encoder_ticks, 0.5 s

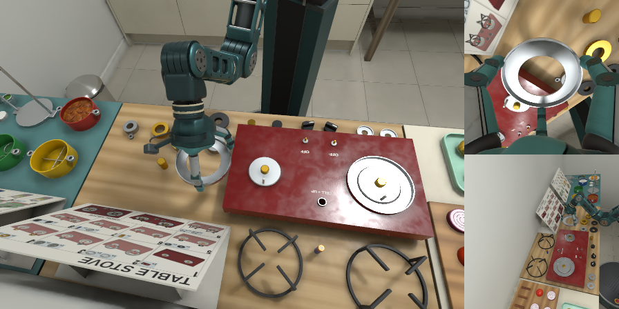R joints -16 30 104 15 -96 163, 536 158 133, 1 -1 -100, -77 -63 0, 133, tips 0 -75 154, 65 38 153, -65 38 153. Torso joints 709. Base. Camera 680 435 654, -33 -38 -87, -65 75 -8
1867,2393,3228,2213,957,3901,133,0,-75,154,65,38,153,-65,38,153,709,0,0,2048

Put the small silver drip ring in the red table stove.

1691,2346,3281,2240,943,3884,119,0,-63,155,46,26,155,-46,26,155,709,0,0,2048
